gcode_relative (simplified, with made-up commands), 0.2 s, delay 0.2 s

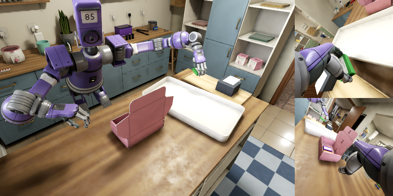R 538 -250 162, 18 33 -93, 43 82 38, 30, tips 15 25 124, 21 69 125, 4 69 126, -12 70 121. L 488 571 139, 7 15 -99, -87 48 1, 75, tips 15 -1 125, 21 -91 126, 4 -91 125, -12 -91 121. Base. Camera 1108 -360 685, -63 50 -60, 61 79 3

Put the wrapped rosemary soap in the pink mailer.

T1 G91 G1 X0.0 Y0.0 Z0.0 A0.0 B0.0 C0.0 S29.6
T2 G91 G1 X4.8 Y-46.0 Z-1.4 A0.1 B0.3 C2.5 S60.9
